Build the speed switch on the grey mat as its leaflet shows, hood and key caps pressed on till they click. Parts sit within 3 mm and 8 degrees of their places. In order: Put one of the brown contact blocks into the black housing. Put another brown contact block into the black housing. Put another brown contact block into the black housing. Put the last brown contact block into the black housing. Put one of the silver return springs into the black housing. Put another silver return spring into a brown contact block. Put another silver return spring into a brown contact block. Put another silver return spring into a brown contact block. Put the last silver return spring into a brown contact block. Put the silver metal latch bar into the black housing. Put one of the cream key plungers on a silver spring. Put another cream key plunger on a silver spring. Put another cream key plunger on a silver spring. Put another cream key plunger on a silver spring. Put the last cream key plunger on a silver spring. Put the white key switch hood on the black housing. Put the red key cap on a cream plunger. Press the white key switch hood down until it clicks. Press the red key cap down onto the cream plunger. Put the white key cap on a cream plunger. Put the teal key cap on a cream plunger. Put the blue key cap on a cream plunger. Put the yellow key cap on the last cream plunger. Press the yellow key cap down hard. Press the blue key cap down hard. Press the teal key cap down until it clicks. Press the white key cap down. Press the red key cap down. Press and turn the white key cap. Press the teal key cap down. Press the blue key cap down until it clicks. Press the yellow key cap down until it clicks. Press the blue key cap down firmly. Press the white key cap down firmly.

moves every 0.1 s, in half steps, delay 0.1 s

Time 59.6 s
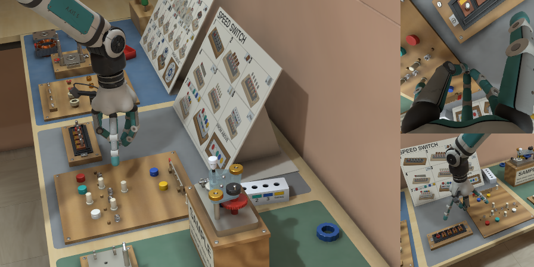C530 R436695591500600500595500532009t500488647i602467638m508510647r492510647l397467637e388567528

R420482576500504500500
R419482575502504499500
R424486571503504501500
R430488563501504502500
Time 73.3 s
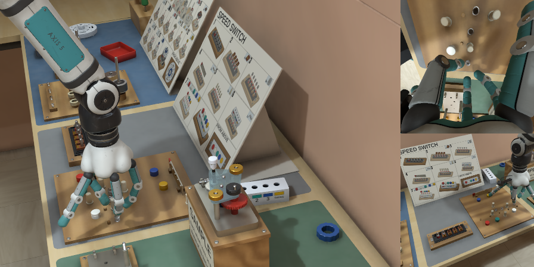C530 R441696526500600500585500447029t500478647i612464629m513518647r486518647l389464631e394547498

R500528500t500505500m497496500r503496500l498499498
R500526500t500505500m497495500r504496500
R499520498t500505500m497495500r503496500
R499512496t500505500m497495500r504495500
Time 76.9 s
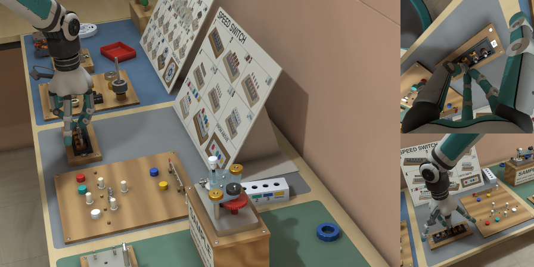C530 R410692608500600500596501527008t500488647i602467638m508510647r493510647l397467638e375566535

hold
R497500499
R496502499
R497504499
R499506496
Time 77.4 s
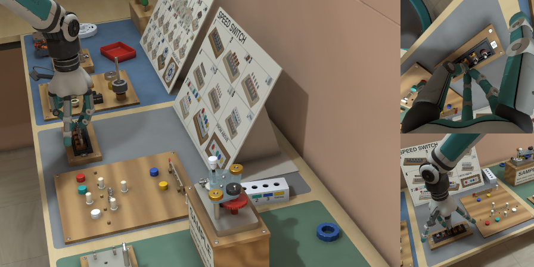C530 R409693609499600500596501527008t500488647i602467638m508510647r493510647l398467638e375567536

R499508496
R499508498
R499508498
R497506497
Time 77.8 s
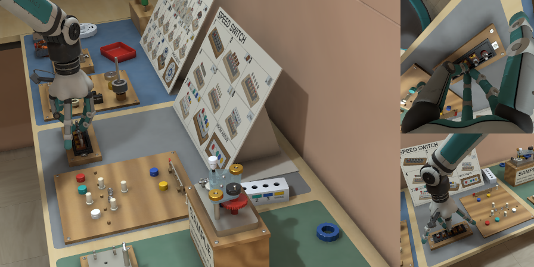C530 R410695609499600500596501527008t500488647i602467638m508510647r493510647l398467638e376568536

R497502497
hold
R499498498
hold
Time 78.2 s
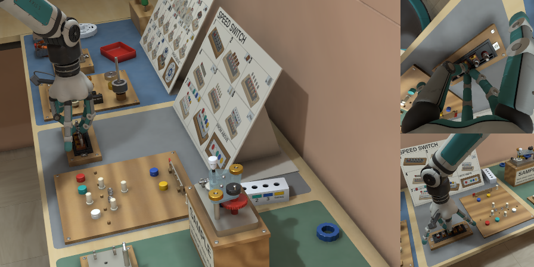C530 R409696608500600500596500527008t500488647i602467638m508510647r493511647l398467638e376568537

Rt500503499m499498499r502497498l497499498
R499500498t500501500m500499500r501499500l499500499
R499502498t500499500m500501500r500501500l501500500
Rm500501500r500501500l501500501
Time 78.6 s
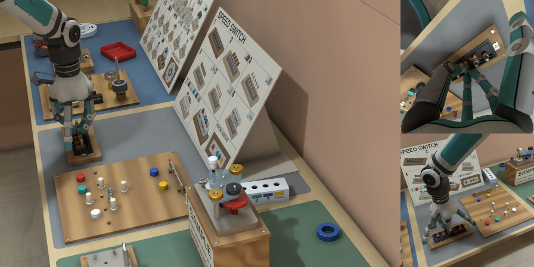C530 R409696608500600500596500527009t500488647i602467638m508510648r492511648l397466637e376569537

R497500499t500499499r499501499l503501502
Rt500499500m501501500
Rt500497500m502503500r498503500l501501501
R499496496t500494500i504499498m504505500r496505500l496499497
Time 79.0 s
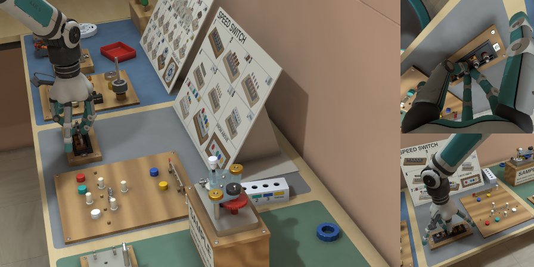C530 R409697609500600500596500527012t500486647i602467638m508511647r492512647l400467639e376569537

R501492496t500491500i507498495m505507500r495507500l491497493
R501482496i508498494m504506500l491497492
R503472489r497503500l492497493
R516468459499500498500t500498500
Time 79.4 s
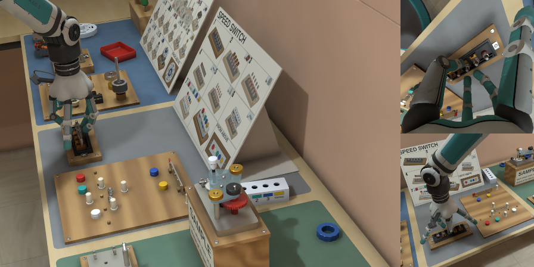C530 R410694608500600500596500527028t500478647i608465633m513518647r487519647l392465633e376568536

R530472429499502498500i503499497l497499497
R539484407500506500500
R545496397500510500500i502499498
R547502392500512500500i503499497
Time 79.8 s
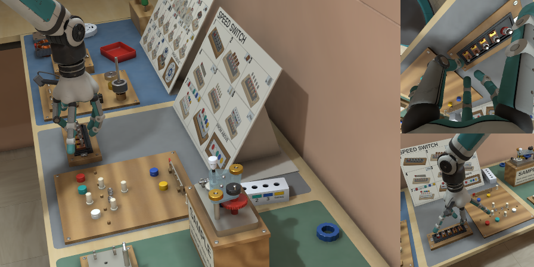C530 R417690592500600500597500524031t500476647i610464632m514519647r486519647l388464630e378559529

R547504390500512500500
R546506388500514500500
R547506390498514501500
R543506398498512501500
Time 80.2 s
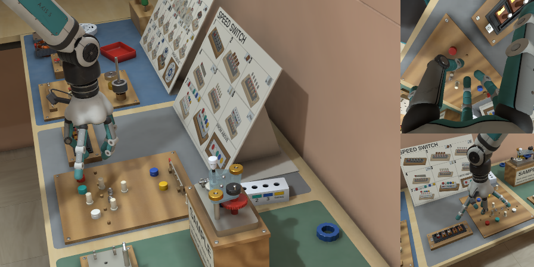C530 R428692568500600501599500514031t500476647i611464631m514519647r486519647l388463629e384552518

R536508411499510498500
R525514440499508498500
R511518469
R503512489
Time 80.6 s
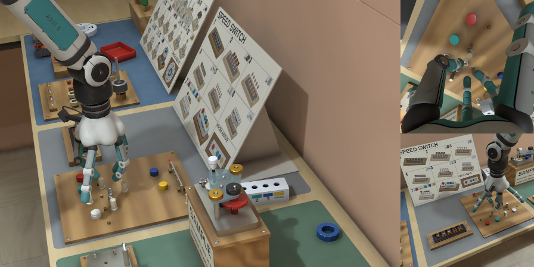C530 R435695552500600501600500507031t500476647i611464631m514519647r486519647l388463629e389550510

hold
hold
R499510498t500502500m498497500r502498500
R499524498t500505500m496495500r504495500
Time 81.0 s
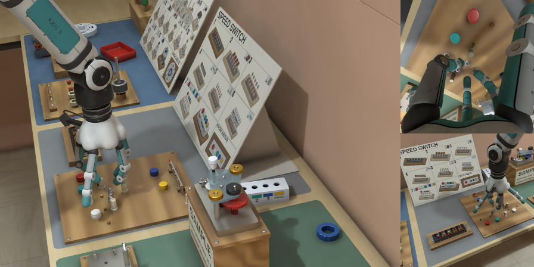C530 R435696551500600500600500507031t500476647i611464631m514519647r486519647l388463629e390551510

R499528498500502500500t500505500
R499526498t500505500m496494499r504495499
R499518498500500500500t500505500m496494499r504495499
R497512497t500505500r503495500
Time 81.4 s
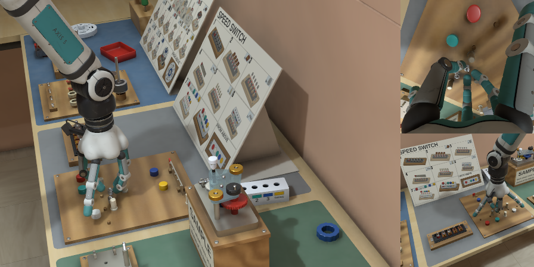C530 R435702551500600500600500506017t500482647i611464631m509513647r490514647l388463629e392555512

Rt500505500i501499498m497495500r503496500
Rt500505500m497496500r503496500
R499498498t500502500m496495500r504495500
Rt500503498i502499498m498498498r502497498l501500501
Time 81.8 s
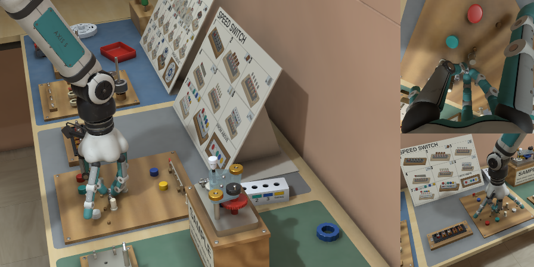C530 R435704551500600500600500506008t500487648i609464632m507509648r492510648l388463629e393556513

Rt500504497i501500499m498497497r502497497l503501503
Ri500501500m498498497l504501504
Ri499501501l505502504
R499496498l506502505
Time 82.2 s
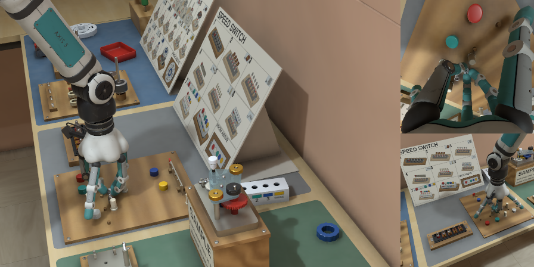C530 R435704551500600500600500506008t500487647i606465635m506508647r492510647l390464632e393556513

R499486498l506502505
R497472499
R496454506
R490442516
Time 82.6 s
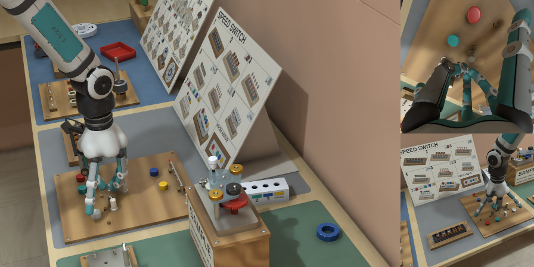C530 R435700551500600500600500506008t500487647i605466636m506509647r492510647l396466637e392554512

R481444538500498500500i501500499
R471456560500496500500
R464472579500494500500
R459486587500490500500
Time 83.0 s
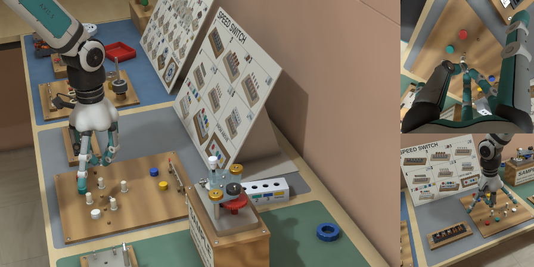C530 R430689562500600500600500509008t500487647i604467637m506509647r492510647l397466638e385549512

R456496592500488500500
R455500594501486502500
R455500594501486502500
R454502593502486499500
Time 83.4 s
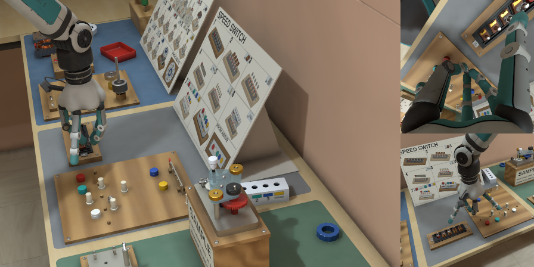C530 R420688583500600499598500518008t500487647i603467638m506509647r492510647l397466638e380554521

R457504583502488499500
R466506570503492501500
R479512545503494501500
R489514518
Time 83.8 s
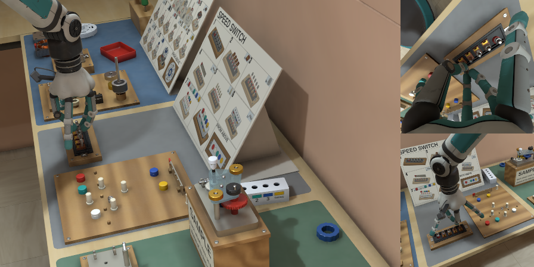C530 R412690601500600500597500526008t500487647i603467638m506509647r492510647l397466638e376561531

R495508504500498500500
hold
R499498498502500499500
hold
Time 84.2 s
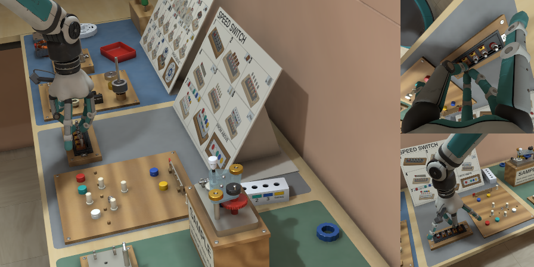C530 R411692603500600499596500527008t500487647i603467638m506509647r492510647l397466638e376563533

hold
R499502498
R498504501
R498506501
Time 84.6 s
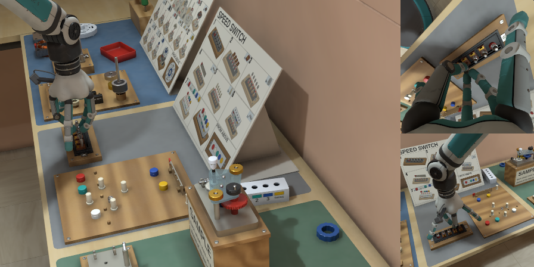C530 R411693603500600500596500527008t500487647i603467638m506509647r492510647l397466638e376563533

R499506498
R499506498
R499508498
R499508498
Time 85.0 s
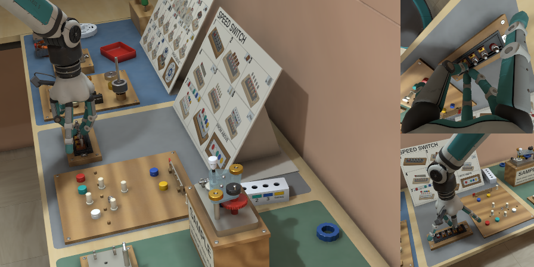C530 R411695603500600500596500527008t500487647i603467638m506509647r492510647l397466638e376565534

R499506498
hold
hold
hold
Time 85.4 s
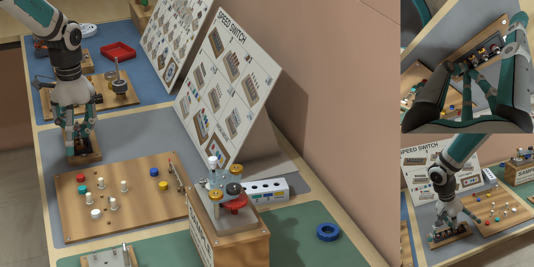C530 R411696603500600500596500527008t500487647i603467638m506509647r492510647l397466638e377566534

R499500496t500502499i502499499m499499499r501499499
R499502496t500499500i501500500m500499500r500499500
R499502498m500501500r500501500
Rt500499500m500501500r500501500
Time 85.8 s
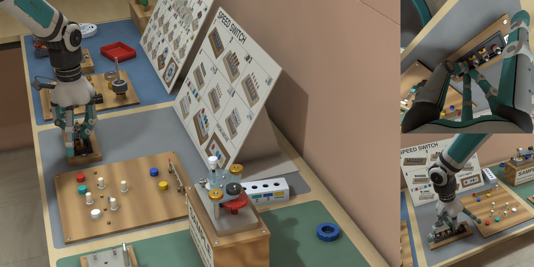C530 R411697603500600500596500527009t500486647i604467637m507509647r492510647l397466638e377566534

Rm501501500r499501500
Rt500499500m501501500r499501500
Rt500495500m503504500r497504500l499500500
R499494496t500492500i506498495m505508500r496506500l495498496
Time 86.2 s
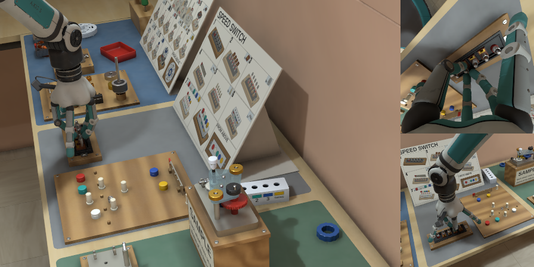C530 R411697603500600500596500527012t500485647i602467638m507510647r491511647l397466638e377566535

R500484494t500492500i508497493m506509500r495507500l493498494
R503474484l496499497
R517476455500496500500i507497494m503503500l496499497
R532482423500492500500i507497494l496499497
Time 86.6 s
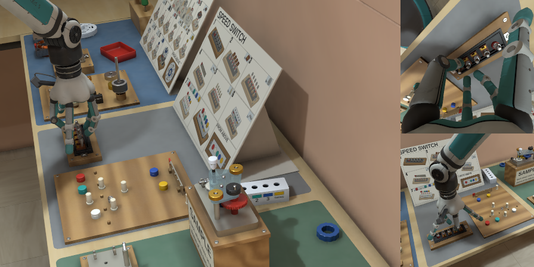C530 R412693601500600500596500528030t500477647i607466635m513518647r486518647l393465634e377564533

R540490401500484500500l496499496
R542496390500474500500i503499497l496499496
R543500387500470500500l497499497
R546500388500470500500
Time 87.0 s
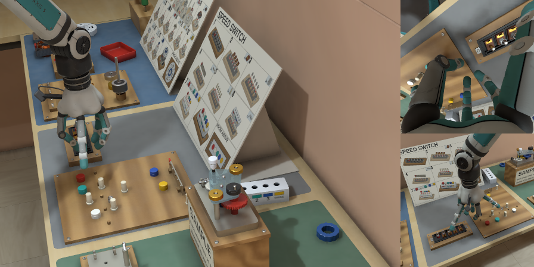C530 R422692578500600501591500542031t500476647i612463630m514519647r486519647l389464630e381555523

R546500388497470499500
R544502389497470499500
R540502397500474500500
R534506409500478500500
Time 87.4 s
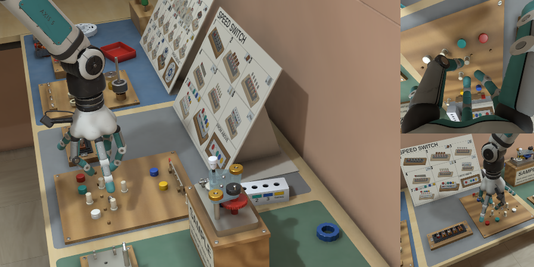C530 R433693551500600501577500563031t500476647i613463629m514519647r486519647l388464629e388549509

R523512440497484499500
R511516469497492499500
R505510488
hold
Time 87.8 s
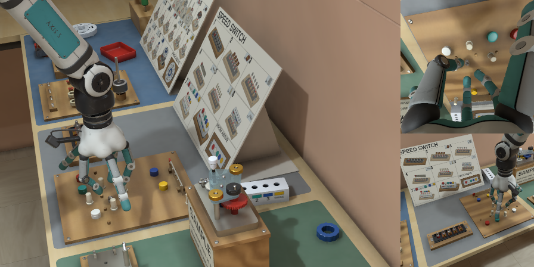C530 R436696543500600500572500569031t500476647i613463629m514519647r486519647l388464629e391549506

hold
hold
R497510499t500504500m497497500r503496500
R497524499t500506500m497496500r504495500
R497530499t500506500m497496500
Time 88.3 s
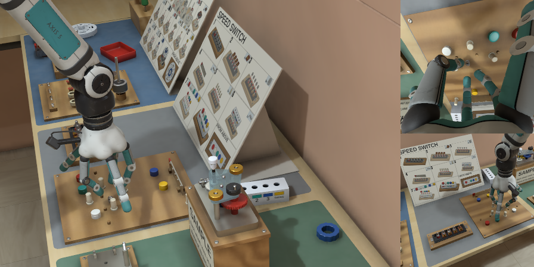C530 R436697543500600500572500569030t500477647i613463629m514518647r486518647l388464629e391550507

R497528499t500506499m496495499r504495499
R497520499t500506499m497495499r504495499
R497510497t500505500m497496500r504495500
R499502496t500504500m497496500r504496500
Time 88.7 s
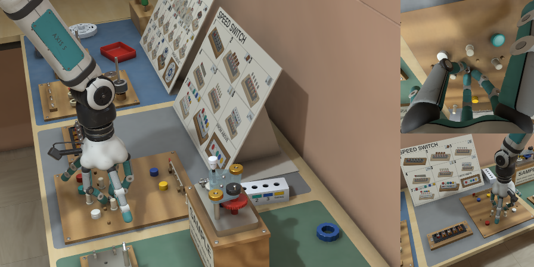C530 R436703543500600500572500569013t500486646i613463629m509512646r491512647l388464629e394554509

R499500498t500505500m497496500r504495499
Rt500501500m499499500r501498499
Rt500504498i498501502m498498498r502497498l502500502
Rt500504497i495502504r502497497l506502505
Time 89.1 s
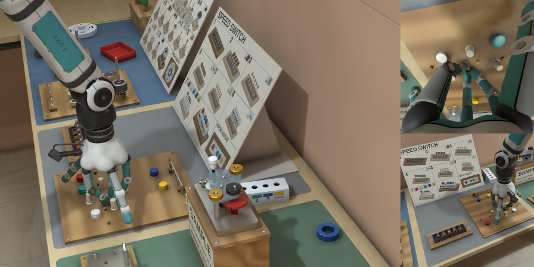C530 R436704543500600500572500569009t500488648i613463629m508510648r493509648l388464629e394554509

Ri494502505
Rt500503498i494502505
R499496498i495501504l505502504
R497484499i495501504
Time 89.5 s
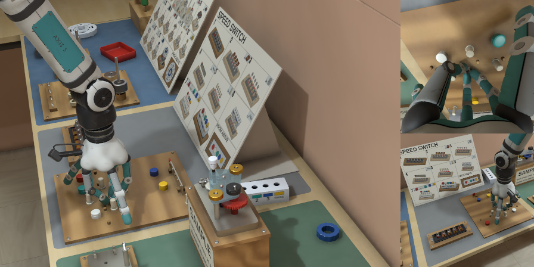C530 R436704543500600500572500569008t500488647i607465634m508511647r493509647l393466634e394554509

R495472504
R486460528
R475456554500502500500
R466464576500510500500
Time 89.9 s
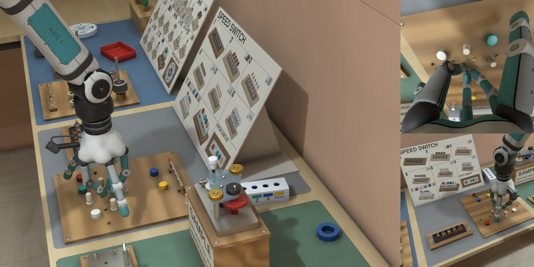C530 R434697548500600500573500569008t500488647i602466638m508511647r493509647l397467637e389550510

R460476591500520500500
R456482598500528500500
R453486603501532502500r502498499l501500501
R453486603503532501500
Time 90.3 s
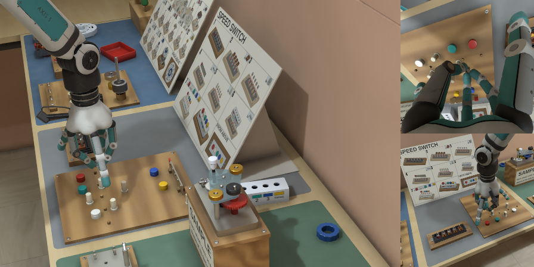C530 R426692566501600499582500558008t500488647i602466638m508511647r493509647l397467638e384551516

R455486601502534499500
R457488594502530499500m499497498l500500499
R463496579503524501500
R477504552503518501500
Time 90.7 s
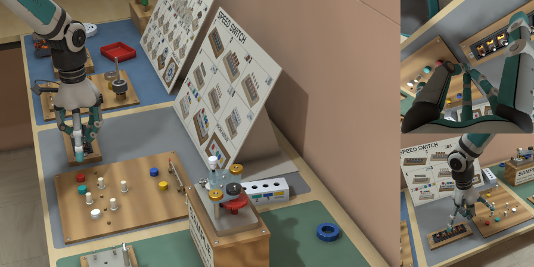C530 R416690589501600499593500536009t500488647i602466638m508511647r493509647l398467638e378556526

R487512525500510500500m498498499l500499500
R494508508500504500500
R498500501
hold
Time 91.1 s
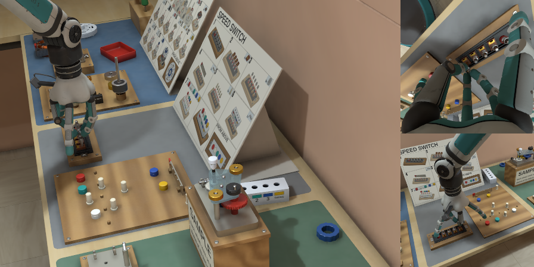C530 R413692597500600499596500527009t500488647i602466638m508511647r493510647l398466638e377561530

hold
R499502496502500499500
R499504496
R499504496
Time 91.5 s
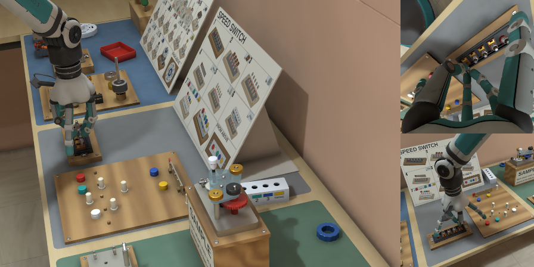C530 R413692597500600500596500527009t500488647i602466638m508511647r493510647l398466638e377561530

R499506496
R499508496
R499510498
R499508498
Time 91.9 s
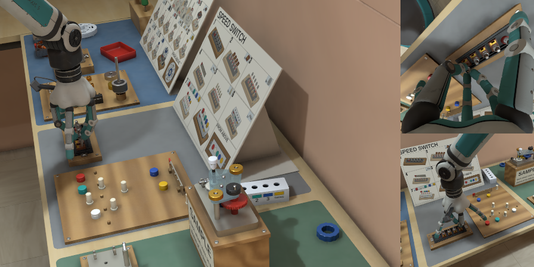C530 R413694597500600500596500527009t500488647i602466638m508511647r493510647l398466638e377561531

R499504498
R499500498
hold
hold
